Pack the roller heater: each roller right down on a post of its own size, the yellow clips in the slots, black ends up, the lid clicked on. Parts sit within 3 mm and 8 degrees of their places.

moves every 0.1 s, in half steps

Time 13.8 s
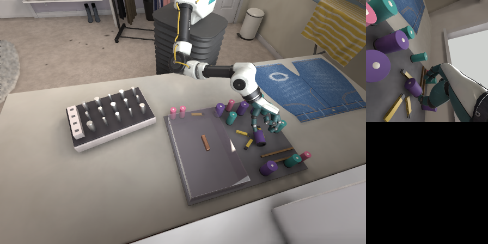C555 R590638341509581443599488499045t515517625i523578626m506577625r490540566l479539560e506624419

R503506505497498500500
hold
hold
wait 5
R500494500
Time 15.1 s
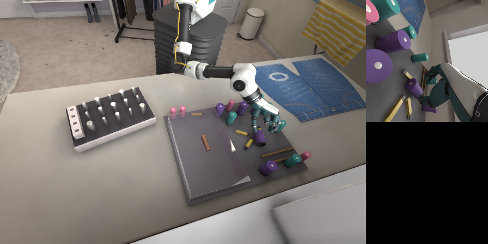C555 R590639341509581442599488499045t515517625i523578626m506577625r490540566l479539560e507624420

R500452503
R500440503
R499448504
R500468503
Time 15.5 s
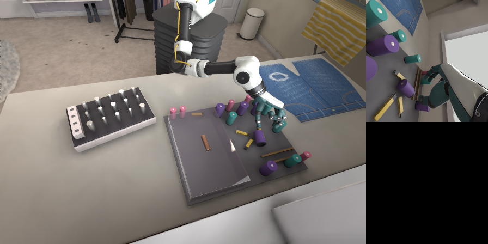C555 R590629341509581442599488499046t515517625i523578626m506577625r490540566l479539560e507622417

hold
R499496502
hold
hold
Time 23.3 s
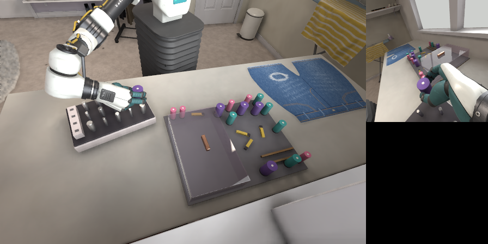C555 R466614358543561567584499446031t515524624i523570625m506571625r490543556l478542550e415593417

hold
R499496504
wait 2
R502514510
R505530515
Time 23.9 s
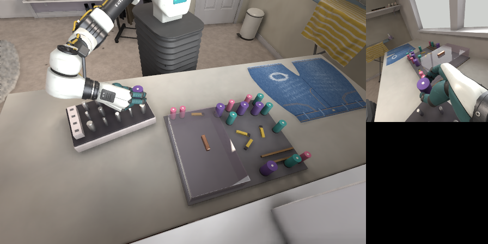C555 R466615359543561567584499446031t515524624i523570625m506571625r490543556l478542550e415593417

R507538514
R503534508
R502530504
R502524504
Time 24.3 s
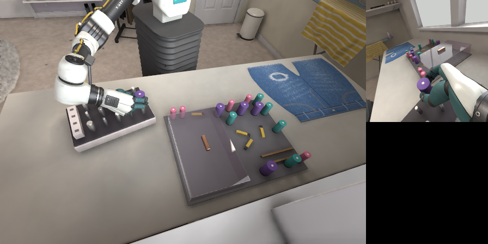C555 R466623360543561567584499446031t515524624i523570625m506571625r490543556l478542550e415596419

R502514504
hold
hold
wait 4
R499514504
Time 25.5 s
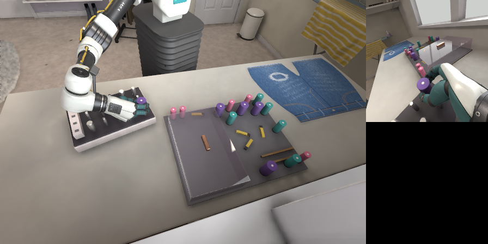C555 R467632360543561567584499446033t515523624i524571625m506571625r490543556l478542550e418600419

Rm500499500
hold
hold
Rt500496499i499505499m500505499
R500494503t499495499i499506499m500506499
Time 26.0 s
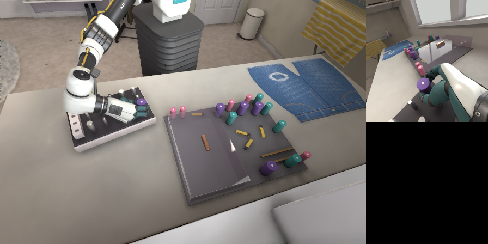C555 R467633360543561567584499446035t515522624i524572625m506572625r490543556l478542550e418601419

hold
R500488503t500497500i500501500m500501500r500499502l500500502
R500470506t500499501i501499501m500499501r500498506l500499503
R503446503t501501501i501498501m500497501r500497510l501497509
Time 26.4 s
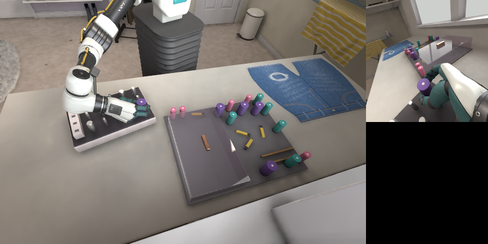C555 R467631360543561567584499446044t515518624i523576625m506577625r490542558l478541552e417600419

R514430493496502505500t501507500m500499500r500498507l501498507
R533428480491506511500t500501500i501500500r500499505
R564448462483512517500i500499500m500499500
R591472452478516523500t500498500l500500501
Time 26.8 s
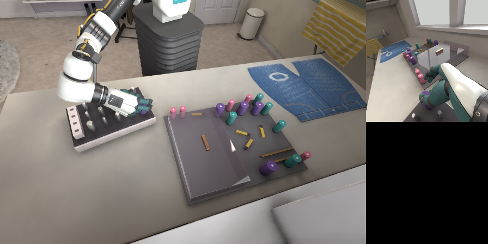C555 R472620356541567562582502443040t515520624i524575625m506575625r490540566l479539559e418597417

R611492447474518525500
R617498453474518525500
R620500458474518525500
R622498465475516526500
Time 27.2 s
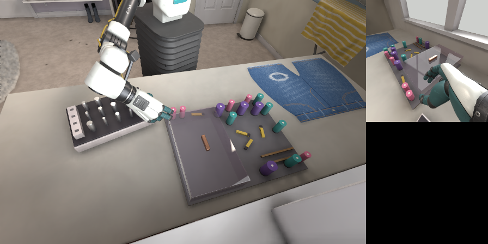C555 R493620345535582545575504434040t515520624i524574625m506574625r490540566l479539560e437605412

R625500470475516526500
R626502473476516525500
R627504477476516525500
R626502482476516525500
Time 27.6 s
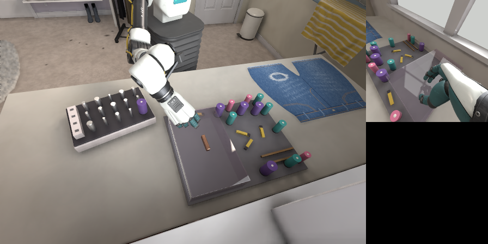C555 R516621338525592529567505426040t515520624i524574625m506574625r490540566l479539560e465608411

R630506487476514525500
R627512490478514523500
R627516496478514523500
R629518500478514523500
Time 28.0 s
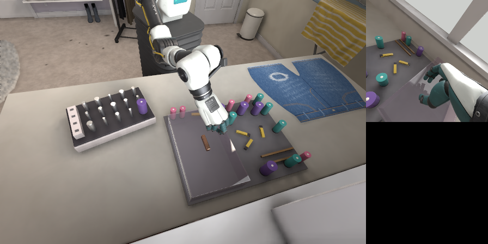C555 R539623335513598514558504419040t515520624i524574625m506574625r490540566l479539560e491604416

R624526506479512521500
R610536510482510518500
R580542511485508514500
R550540509489506509500
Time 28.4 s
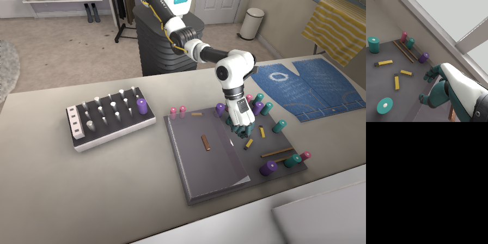C555 R560629335502600502552501415040t515520624i524574625m506574625r490540566l479539560e508597423

R522526505
hold
hold
R500498506
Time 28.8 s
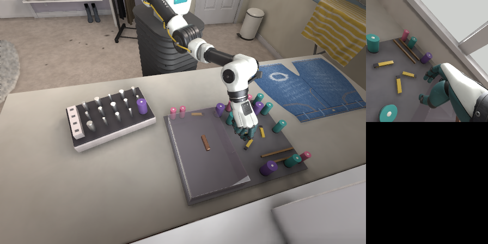C555 R562633335500600500551500414040t515520624i524574625m506574625r490540566l479539560e509596424

hold
B501503500
B505512500
B510526500
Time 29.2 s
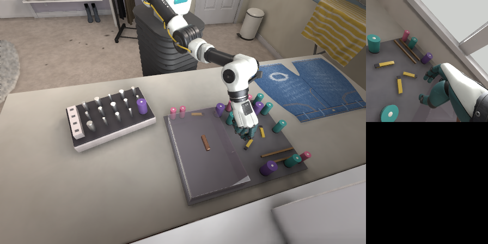C555 R563633335501600500551500414040t515520624i524574625m506574625r490540566l479539560e511596424

B515540501
B518551501
B521557501
B522560501
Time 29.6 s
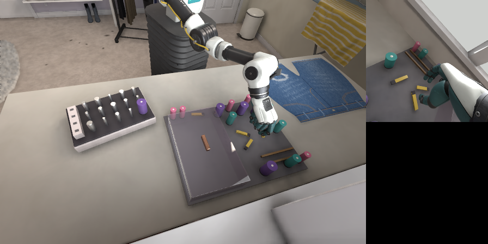C555 R585633342500600500551500414040t515520624i524574625m506574625r490540566l479539560e531596430

B523560501
B520555501
B518547501
B513536501
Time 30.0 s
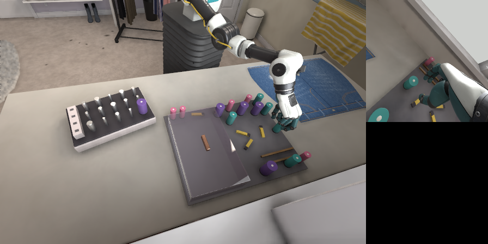C555 R609633348500600500551500414040t515520624i524574625m506574625r490540566l479539560e555597437

B508522500
B503509500
hold
hold
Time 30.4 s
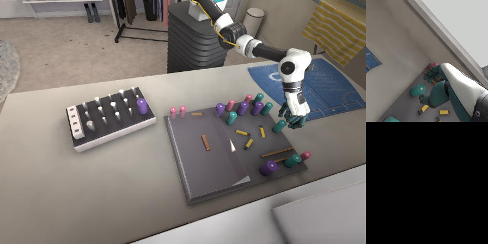C555 R614633350500600500551500414040t515520624i524574625m506574625r490540566l479539560e561597438

hold
hold
hold
hold
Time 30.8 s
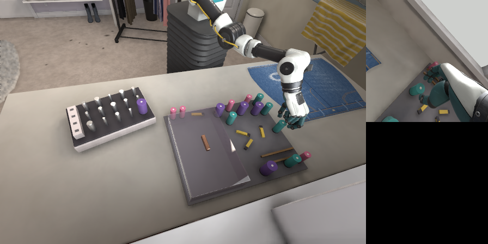C555 R614633350500600500551500414040t515520624i524574625m506574625r490540566l479539560e561596438

hold
hold
hold
hold
hold
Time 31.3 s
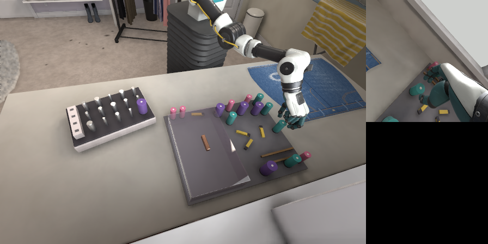C555 R614633350500600500551500414040t515520624i524574625m506574625r490540566l479539560e561596438

R502518507
R503542508
R503556508
R502546504t500505500i500494500m500494500
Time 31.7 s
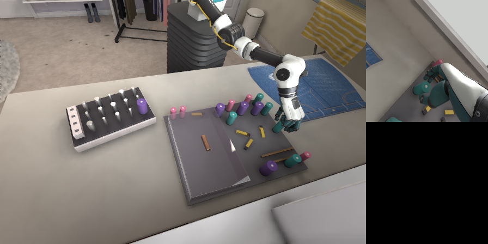C555 R615641350500600500551500414039t515520624i524574625m506574625r490540566l479539560e560598439

R500526503t500503500i500498500m500498500
R499512504t501517497i499492499m500492498r500501498l500500498
Rt500504500i500495500m500495500r500500499l501500500
hold
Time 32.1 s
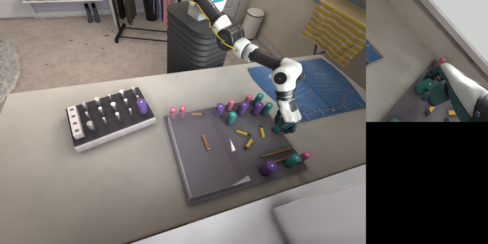C555 R615644350500600500551500414027t515526624i524568625m506568625r490540565l479539559e560599439

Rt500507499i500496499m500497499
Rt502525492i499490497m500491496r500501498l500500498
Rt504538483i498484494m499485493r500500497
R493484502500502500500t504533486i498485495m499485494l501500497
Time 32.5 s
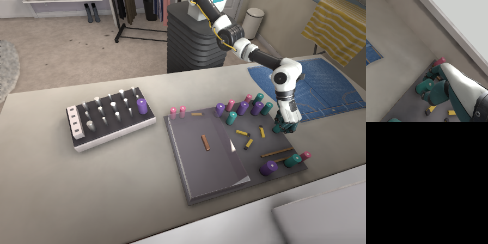C555 R615644350500600500551500414022t515530623i524567625m506567625r490540563l479539558e560599439

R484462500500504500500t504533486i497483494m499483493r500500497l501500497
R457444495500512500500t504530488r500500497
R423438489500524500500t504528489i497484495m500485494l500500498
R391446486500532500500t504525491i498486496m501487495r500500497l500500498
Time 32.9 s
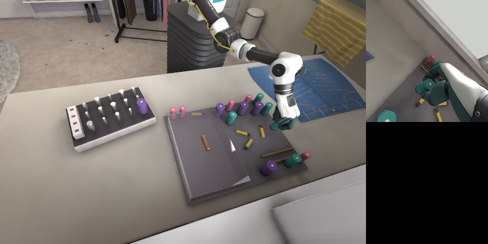C555 R605635349500600500542500409022t515530623i524567625m505567624r490540560l479539555e557602439

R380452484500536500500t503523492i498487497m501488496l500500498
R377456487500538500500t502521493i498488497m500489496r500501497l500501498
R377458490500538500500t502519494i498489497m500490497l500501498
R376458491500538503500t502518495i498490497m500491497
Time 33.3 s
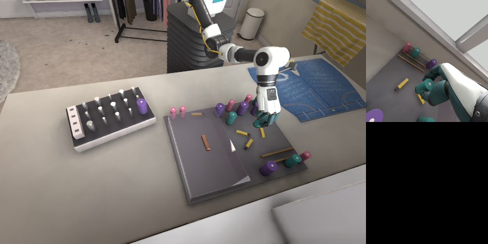C555 R582627346501600499519499402023t516529624i524567625m506567625r490541557l479540552e548610437

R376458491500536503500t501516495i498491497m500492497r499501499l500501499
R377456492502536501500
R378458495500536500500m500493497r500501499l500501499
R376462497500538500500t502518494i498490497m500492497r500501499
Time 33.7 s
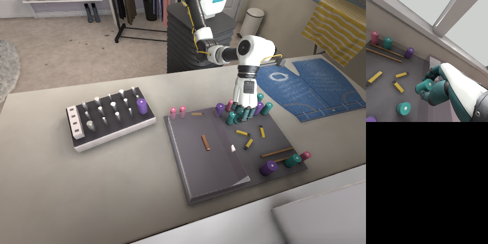C555 R558620344501600499495499400023t516529624i524567625m505567625r490542556l478541551e536613433

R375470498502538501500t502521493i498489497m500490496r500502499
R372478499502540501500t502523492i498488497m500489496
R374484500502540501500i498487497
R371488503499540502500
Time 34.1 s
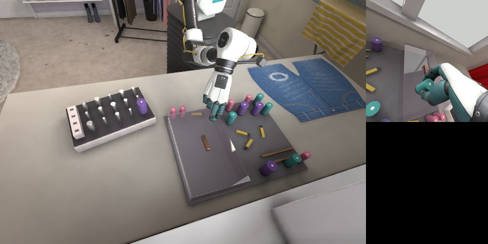C555 R534617344500600500469500405022t516529624i524567625m505567625r490543556l478541551e521614430

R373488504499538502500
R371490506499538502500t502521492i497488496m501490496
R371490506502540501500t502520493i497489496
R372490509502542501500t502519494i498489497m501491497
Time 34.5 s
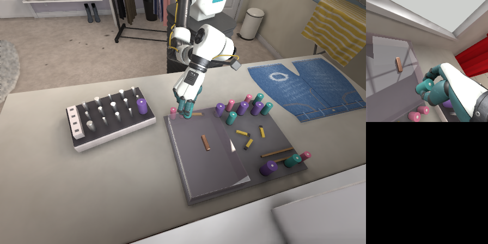C555 R509616344500600500446500416023t516529624i524567625m506567625r490543556l478541551e503613429

R372488509500542500500
R372488511500542500500t502521493
R370488513500542500500t502520494
R372488514500542500500
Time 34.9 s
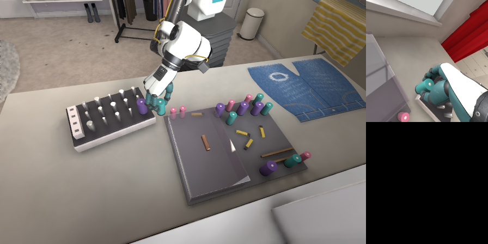C555 R485614346500600500425500434023t516529624i524567625m506567625r490543556l478541551e485608429

R372488514500542500500
R374488515500544500500t502518494i498490497m500491497
R371488518500544503500
R372488520500546503500t502517495m500492497
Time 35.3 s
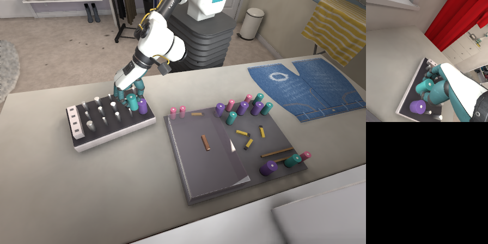C555 R460613349500600500409500458023t516529624i524567625m506567625r490543556l478541551e469599432

R372488520500546500500
R375490522500548500500t502518494
R377494524500546500500
R397502522499540502500
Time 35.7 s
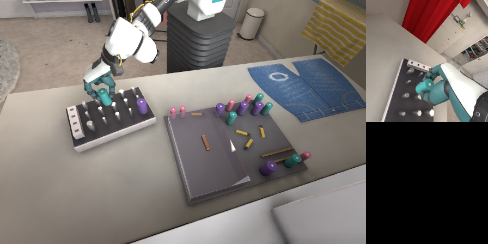C555 R436612352500600501401501488023t516529624i524567625m506567625r490543556l478541551e462591433

R428510517499528502500
R461514512500516503500t502519494i497489497m500491497
R485508508
R498500506500502500500
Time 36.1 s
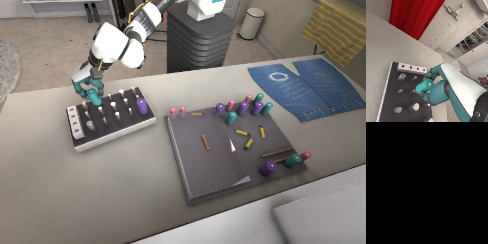C555 R429615353500600501400500498023t516529624i523567625m506567625r490543556l478541551e462590432

Ri498489497
hold
hold
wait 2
R499510507499500504500
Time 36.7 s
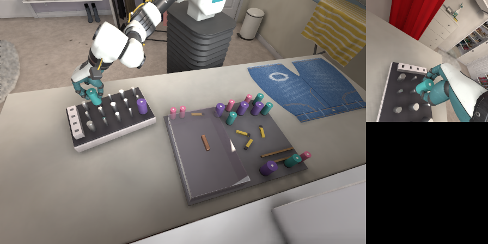C555 R429615353500600500400500498023t516529624i523567625m506567625r490543556l478541551e462590432

R497524510499500507500
R497538510
R499544507
R502554507
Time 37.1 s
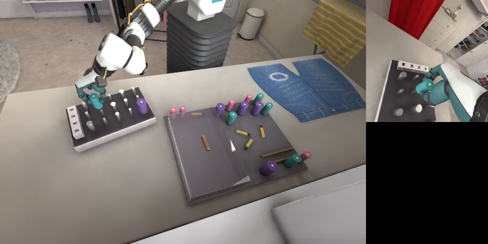C555 R428622354497600500400497498023t516529624i523567625m506567625r490543556l478541551e460591435

R503560505t502515496i499492498m500493498
R500554506t500505499i500497499m500498499
R499538504t500499500i500501500m500501500
R500520506
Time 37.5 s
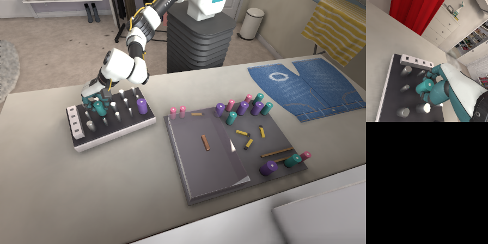C555 R428633354497600500400497498026t515527624i524568625m506568625r490543556l478541551e461596436

hold
hold
Rm500499500
Rt500502500
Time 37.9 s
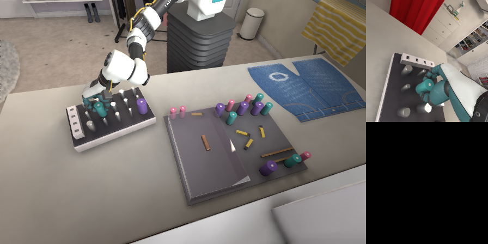C555 R428633354497600500400497498027t515527624i524569626m506568625r490543556l478541551e461596436

Ri499499500
hold
Rt501503499
R502494504i500498499
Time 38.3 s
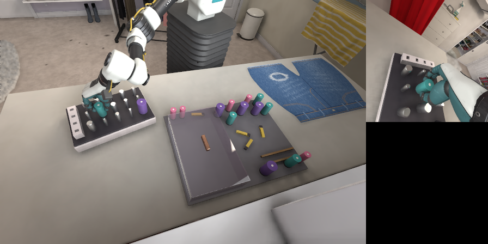C555 R428633354497600500400497498026t516527624i523569626m506568625r490543556l478541551e461596436

Rm500498499
hold
Ri500498500
Rt500502500i500499500r500497510l501498509
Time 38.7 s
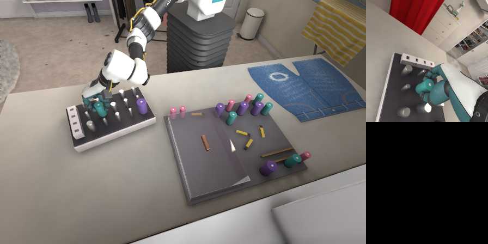C555 R428633354497600500400497498026t516527624i524568625m506568625r490543556l478541551e461596436

Rt500501500m500499500r500497503l500500503
R500494506t500501500i500500499m500500501r500501498l500501499
R500492506t500498500i500502500m500502500r500501496l500501497
Rt500496500i500504500m500503500l500500498
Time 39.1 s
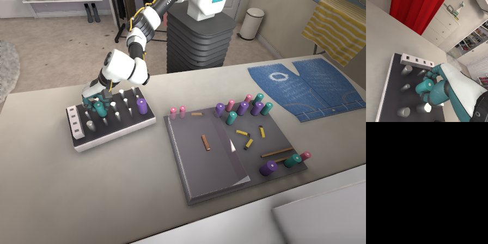C555 R428633354497600500400497498028t515526624i524570625m506569625r490542557l478541552e461596436

R499480504r500501499l500500499
R500456503i500501500m500502500r500501500
R508436497500494500500t500493500i500505500m500506500r500500502l500500502
R522430487500482500500r500497504l501498505
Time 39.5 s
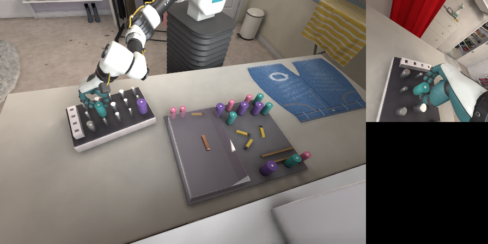C555 R429625353497600500400497496039t515520624i524574625m506574625r490542558l478541553e460594435

R535444475500468500500r500498506l501499503
R543466463498460499500i500502500m500502500r500500504l500500502
R548488457500456497500r500500504l500500502
R549500455501456498500t500499500
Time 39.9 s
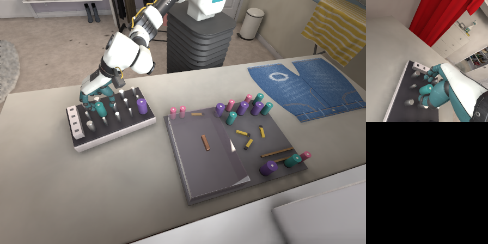C555 R437620345498600500405498470045t515517624i524577625m506577625r490540564l478540557e464594433

R549500455500454500500r500500502
R548500457500454500500r500500502l500500502
R548498457498454499500
R548500457498456499500
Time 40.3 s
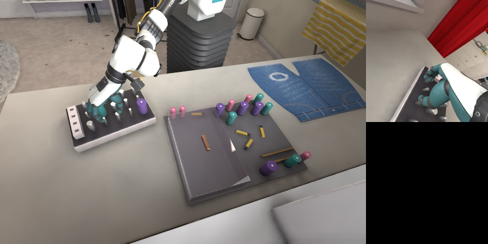C555 R446620336498600500418499443046t515516624i524577625m506577625r490540566l478540559e470596429

R551500456498456499500l501499501
R551500456501456498500
R548500457501456498500
R546504458500456500500
